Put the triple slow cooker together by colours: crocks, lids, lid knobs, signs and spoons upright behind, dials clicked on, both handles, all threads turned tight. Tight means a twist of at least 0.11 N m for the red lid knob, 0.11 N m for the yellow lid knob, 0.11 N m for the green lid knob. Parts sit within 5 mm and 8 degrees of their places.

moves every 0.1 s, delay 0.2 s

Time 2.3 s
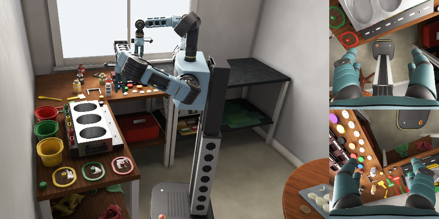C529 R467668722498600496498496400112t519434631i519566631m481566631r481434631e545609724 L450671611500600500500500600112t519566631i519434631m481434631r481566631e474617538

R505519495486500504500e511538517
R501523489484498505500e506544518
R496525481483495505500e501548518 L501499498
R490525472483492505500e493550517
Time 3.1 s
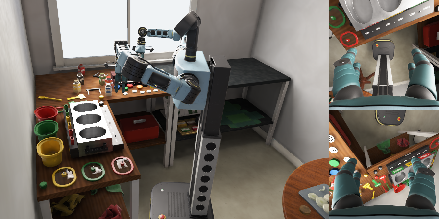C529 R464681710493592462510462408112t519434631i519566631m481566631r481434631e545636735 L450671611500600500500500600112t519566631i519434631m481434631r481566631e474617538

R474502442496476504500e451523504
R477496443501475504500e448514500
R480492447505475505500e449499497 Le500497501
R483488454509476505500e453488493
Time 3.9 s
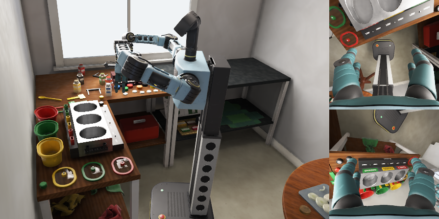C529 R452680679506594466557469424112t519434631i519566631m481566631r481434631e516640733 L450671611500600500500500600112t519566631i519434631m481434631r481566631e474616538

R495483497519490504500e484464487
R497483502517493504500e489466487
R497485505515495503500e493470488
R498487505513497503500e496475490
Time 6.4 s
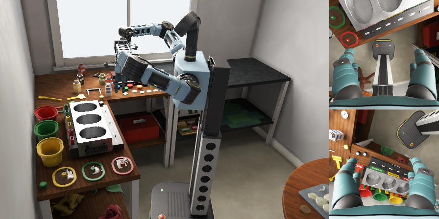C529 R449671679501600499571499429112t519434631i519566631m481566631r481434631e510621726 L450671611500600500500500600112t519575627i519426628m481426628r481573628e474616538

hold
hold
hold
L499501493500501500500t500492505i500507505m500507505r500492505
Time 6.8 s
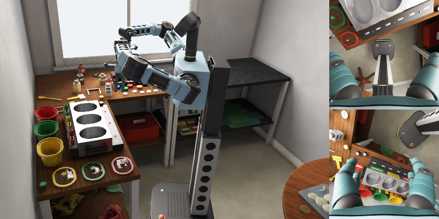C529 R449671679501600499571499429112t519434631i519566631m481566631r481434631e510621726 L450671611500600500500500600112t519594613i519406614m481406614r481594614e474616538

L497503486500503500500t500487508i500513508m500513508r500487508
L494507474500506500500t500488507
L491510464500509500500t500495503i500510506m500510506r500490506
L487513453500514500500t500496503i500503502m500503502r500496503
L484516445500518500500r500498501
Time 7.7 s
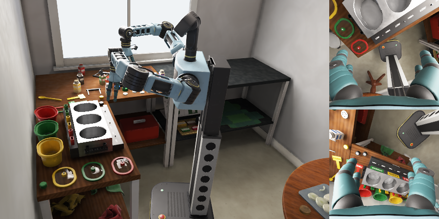C529 R449671679501600499571499429112t519434631i519566631m481566631r481434631e510621726 L445677591500600500521500598112t519578623i519420623m481420623r481579623e477622522

L482519436500528500500e520516463
L482519436499528501500i500499499m500499499
L481519436499528501500
L482518437499527501500
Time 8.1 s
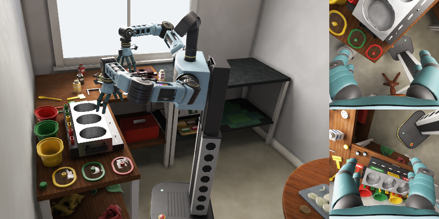C529 R449671679501600499571499429112t519434631i519566631m481566631r481434631e510621726 L440683571501600501549499587112t519579623i519422624m481422624r481578623e484629507

L483517439499524500500
L484516443499521500500
L486514451500516500500
L488512458500512500500
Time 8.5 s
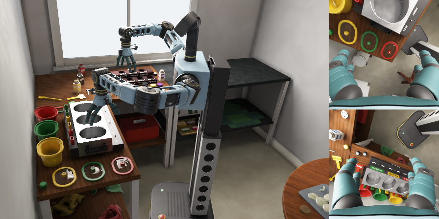C529 R449671679500600499571499429112t519434631i519566631m481566631r481434631e510621726 L434689550500600501573499568112t519579623i519421623m481421623r481579623e491634498

L491509468500508500500
L494506477499506501500
L497503487
hold
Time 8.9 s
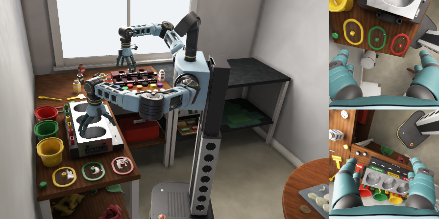C529 R449671679501600500571499429112t519434631i519566631m481566631r481434631e510621726 L430694534501600501583499555112t519579623i519421623m481421623r481579623e496637494

hold
L501500500
hold
hold
hold
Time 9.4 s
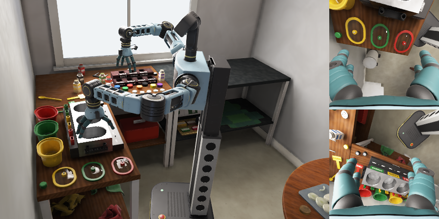C529 R449671679501600500571499429112t519434631i519566631m481566631r481434631e510621726 L430695532500600500585500553112t519579623i519421623m481421623r481579623e496638493

hold
L502499500
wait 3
B503500497
B513499489
B526499477
B537498468
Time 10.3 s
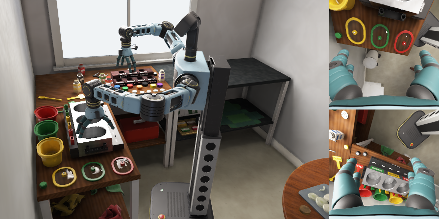C529 R449670680500600500570500428112t519434631i519566631m481566631r481434631e509621726 L428694533500600500585500552112t519579623i519421623m481421623r481579623e493638494

B543498463
B543497463
B537498468
B525498478
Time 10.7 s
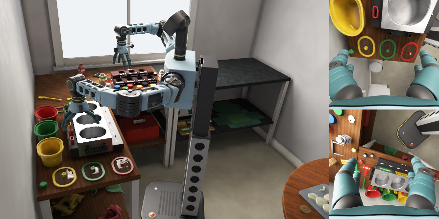C529 R439671690501600500563499422112t519434631i519566631m481566631r481434631e506621730 L406695546500600500589500545112t519579623i519421623m481421623r481579623e472638500

B511499490
hold
hold
hold
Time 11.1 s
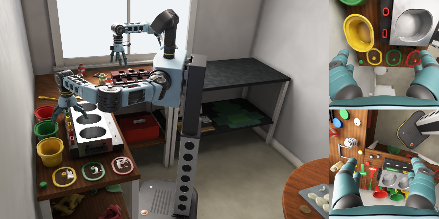C529 R436671697500600499559499419112t519434631i519566631m481566631r481434631e504621734 L394694555500600500592500540112t519579623i519421623m481421623r481579623e454637506

hold
hold
hold
L503498500
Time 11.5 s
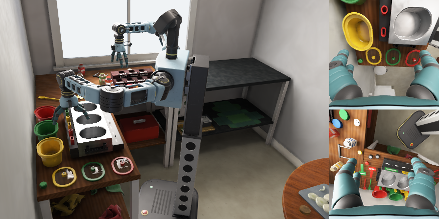C529 R436671697501600499559499419112t519434631i519566631m481566631r481434631e503621734 L394695555500600500592500540112t519579623i519421623m481421623r481579623e454638506

hold
hold
hold
hold
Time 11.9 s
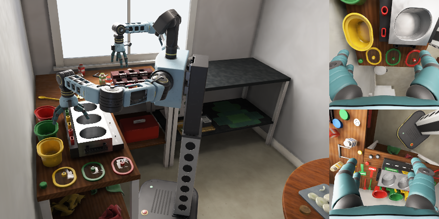C529 R436671697500600500559499419112t519434631i519566631m481566631r481434631e503621734 L395694555500600500592500540112t519579623i519421623m481421623r481579623e454637506

L496504499
L491510498
L482518497
L473526497
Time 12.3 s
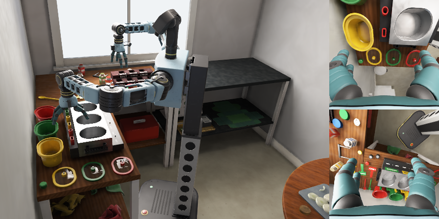C529 R436671697501600499559499419112t519434631i519566631m481566631r481434631e503621734 L394695555500600500592500540112t519579623i519421623m481421623r481579623e454638507

L464535496
L457541495
L455544494
L456543494
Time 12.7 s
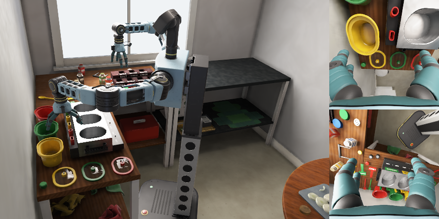C529 R436671697500600500559499419112t519434631i519566631m481566631r481434631e503621734 L385704553501600500592499540112t519579623i519421623m481421623r481579623e450640511

L461538495
L467532496
L475524497
L483517498
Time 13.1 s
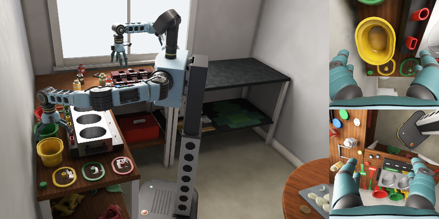C529 R436671697500600500559499419112t519434631i519566631m481566631r481434631e503621734 L369718551501600500592498540112t519579623i519421623m481421623r481579623e440648525

L490510498
hold
hold
hold
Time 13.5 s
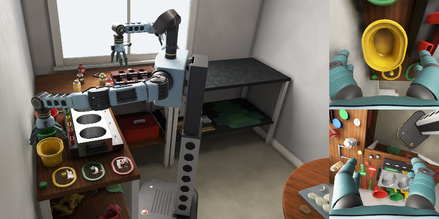C529 R436671697500600500559499419112t519434631i519566631m481566631r481434631e503621734 L364723550501600500592499540112t519579623i519421623m481421623r481579623e437651531

hold
L502505500
L502511500500501501500
L503519500500502501500
L503523499500503501500
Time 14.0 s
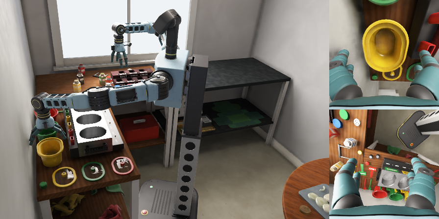C529 R436671697500600499559499419112t519434631i519566631m481566631r481434631e503621734 L364723550500600500592500540112t519579623i519421623m481421623r481579623e437651531

L503524499500503500500
L502522500
L502518500
L502514500
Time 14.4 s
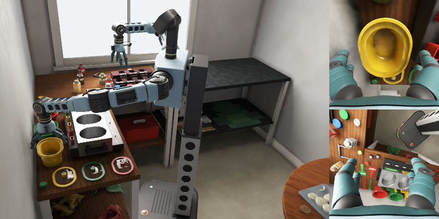C529 R436671697500600499559499419112t519434631i519566631m481566631r481434631e503621734 L365730550500600500593500537112t519579623i519421623m481421623r481579623e437655532

hold
L502504500
hold
hold
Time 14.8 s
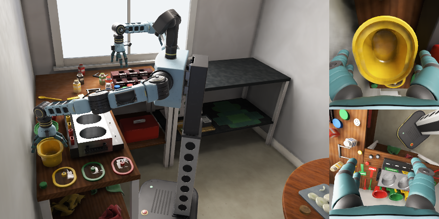C529 R436671697500600499559499419112t519434631i519566631m481566631r481434631e503621734 L365736550500600500593500537112t519579623i519421623m481421623r481579623e437658534

hold
Lt500494504i500505504m500505504r500495504
Lt500488507i500511507m500511507r500489507
Lt500488507i500511507m500511507r500488507
Lt500499500i500512505m500512505r500499500
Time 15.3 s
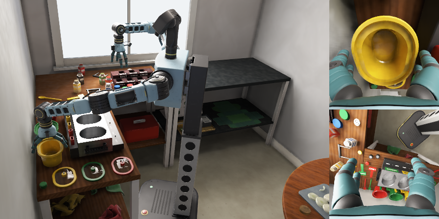C529 R436671697500600499559499419112t519434631i519566631m481566631r481434631e503621734 L365736550500600500593500537112t519578623i519422623m481422623r481578624e437658535

Lt500498501i500505502m500505502r500495502
Lt500492503i500516505m500515505r500485505
Lt500483507i500523507m500522507r500472509
Lt500481506i500525507m500525507r500470509
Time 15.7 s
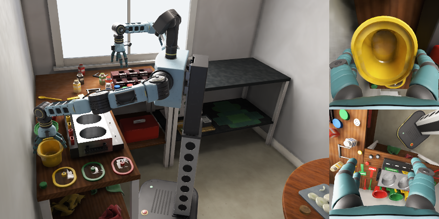C529 R436671697500600499559499419112t519434631i519566631m481566631r481434631e503621734 L365736550500600500593500537112t519574626i519429628m481429628r481575626e437658534

L501499499i500525507
L501494499i500526507m500526507
L502486500
L502473500500499501500i500527507
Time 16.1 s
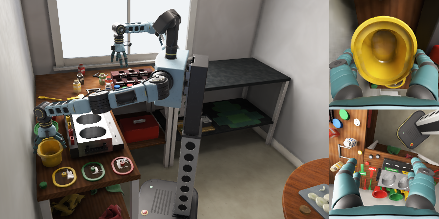C529 R436671697500600499559499419112t519434631i519566631m481566631r481434631e503621734 L365735550500600500593500537112t519571628i519429628m481429628r481572628e437658535

L502460500500497501500
L502446499500492500500
L503437501500485500500
L505432505500478500500
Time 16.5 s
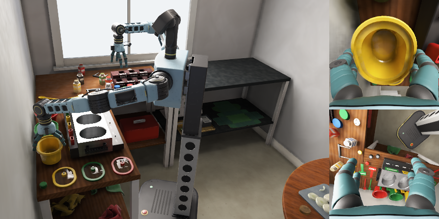C529 R436671697501600500559499419112t519434631i519566631m481566631r481434631e503621734 L365730550499600500593501537112t519570628i519429628m481429628r481571628e438654531

L508434511500473500500e502470494
L515444522500470500500e502472496
L522458533500469500500e502476498
L528474542500468499500
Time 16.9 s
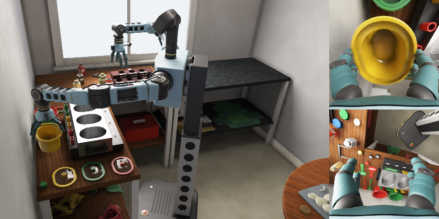C529 R436671697501600500559499419112t519434631i519566631m481566631r481434631e503621734 L366708552499600500581501559112t519570628i519429628m481429628r481571628e439643527

L530486546500468499500
L531494547500468499500
L530497548501468500500
L530498548501468500500
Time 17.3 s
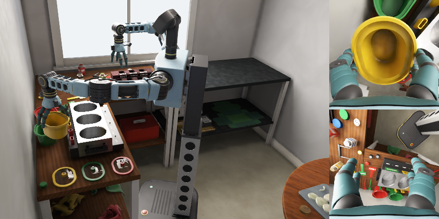C529 R436671697501600500559499419112t519434631i519566631m481566631r481434631e503621734 L373700565500600499555501584112t519570628i519429628m481429628r481571628e440638527

L531498548501468500500
L531497548500468500500
L532497550500469500500
L533497552501469500500e493495525
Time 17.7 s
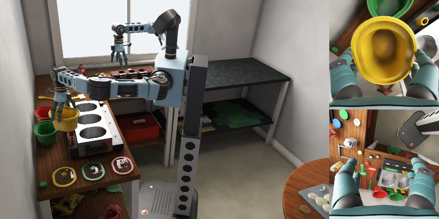C529 R436671697501600500559499419112t519434631i519566631m481566631r481434631e503621734 L382700581500600499522501598112t519570628i519429628m481429628r481571628e438637530

L535498554501469500500e493494529
L535498555501471500500e494494531
L534499552500475500500e494496534
L530502546501481500500e495498532
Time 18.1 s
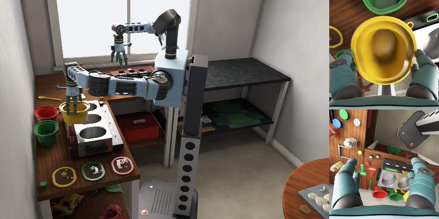C529 R436671697501600500559499419112t519434631i519566631m481566631r481434631e503621734 L390700596500600499491501600112t519570628i519429628m481429628r481571628e436635536

L524507537501486500500
L517511524
L510512513
L505508505
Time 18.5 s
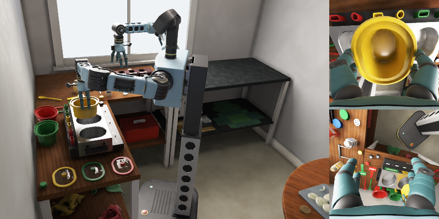C529 R436671697500600499559499419112t519434631i519566631m481566631r481434631e503621734 L399701614500600499466501594112t519570628i519429628m481429628r481571628e434635547

hold
hold
hold
hold
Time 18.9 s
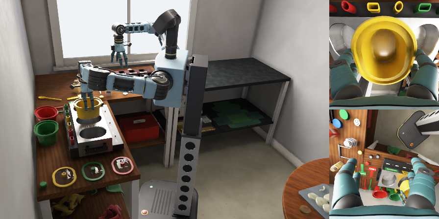C529 R436671697500600499559499419112t519434631i519566631m481566631r481434631e503621734 L401705616500600500464500593112t519570628i519429628m481429628r481571628e434636548

hold
L501498498
L501498497
hold
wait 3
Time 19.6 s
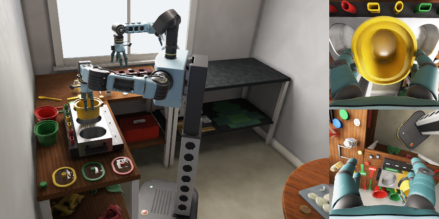C529 R436671697500600499559499419112t519434631i519566631m481566631r481434631e503621734 L401705616500600500464500593112t519570628i519429628m481429628r481571628e434636548

L501504498500501499500
L501511498501503498500
L501520498
L501525498
L501529499
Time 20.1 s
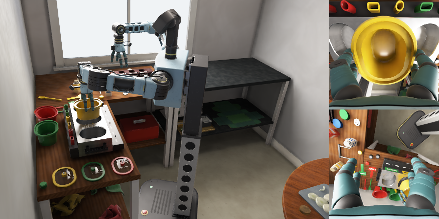C529 R436671697500600499559499419112t519434631i519566631m481566631r481434631e503621734 L401706616501600500465500594112t519570628i519429628m481429628r481571628e434637548

L501530499m501525507r501474507
L502529499
L502528499
L501523499
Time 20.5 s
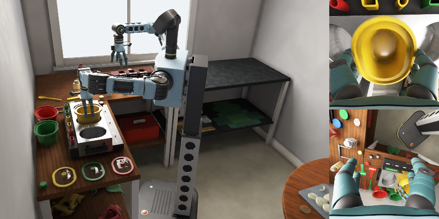C529 R436671697500600499559499419112t519434631i519566631m481566631r481434631e503621734 L400717616502600500467500594112t519570628i519429628m481429628r481571628e433643549

L502519499
L501514499
L501511498
L501506499
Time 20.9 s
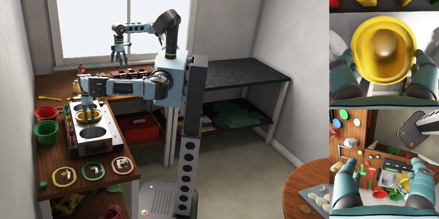C529 R436671697500600499559499419112t519434631i519566631m481566631r481434631e503621734 L400725616502600501467500594112t519570628i519429628m481429628r481571628e433646550

hold
hold
hold
hold
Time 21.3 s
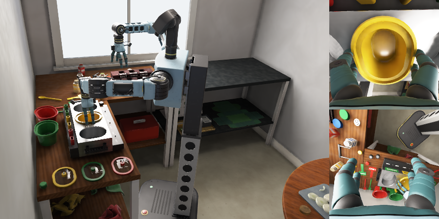C529 R436671697500600499559499419112t519434631i519566631m481566631r481434631e503621734 L400728616501600501466500594112t519570628i519429628m481429628r481571628e433648550

L501500498t499488504i501520506m501519506r501481506
L501499498t500496502i500507503m500506503r500494503
Lt500501499i500499499m500499499r500501499
L501498499
hold
L501498499
L501498499t500503499
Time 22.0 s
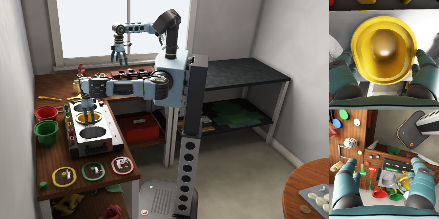C529 R436671697500600499559499419112t519434631i519566631m481566631r481434631e503621734 L401728616501600501467500594112t519572626i519427627m481427627r481573626e433648550

Lt500497501i500510504m500510504r500490504
L501498499t500491504i500520507m500520507r500480507
Lt500486505i500525507m500526507r500474507
Lm500523506r500476507
Lt500491503i500518505m500518505r500480506
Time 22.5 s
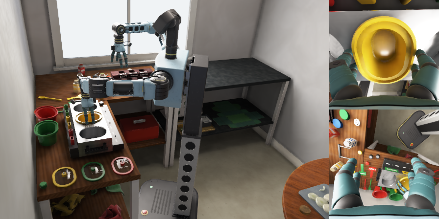C529 R436671697500600499559499419112t519434631i519566631m481566631r481434631e503621734 L401727616501600501467500594112t519571627i519429628m481430628r481572627e433647550

Lt500496502i500511504m500511504r500487505
Lt500498501i500506503m500506503r500491504
Lt500500501i500503501m500503501r500494503
Lt500501500i500499500m500499500r500496502
Lt500501500r500496502
Lt500501499i500499499m500499499r500497501
Lt500502499i500499499m500499499r500498501
Lr500499501
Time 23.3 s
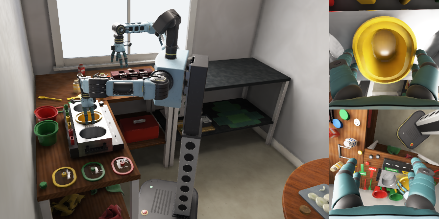C529 R436671697500600499559499419112t519434631i519566631m481566631r481434631e503621734 L401727616502600500467500594112t519574626i519428627m481429628r481573627e433647551

Li500500501m500501501r500498501
Li500497499m500497499r500502499
hold
Lm500497498
hold
L501498499
L501492499
L501484499
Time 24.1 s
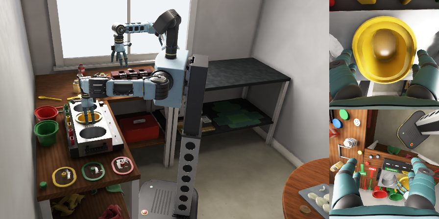C529 R436671697500600499559499419112t519434631i519566631m481566631r481434631e503621734 L401727616502600501467500594112t519575626i519425626m481426626r481575626e433647550

L501474499
L501468499
L501469499
L501475499
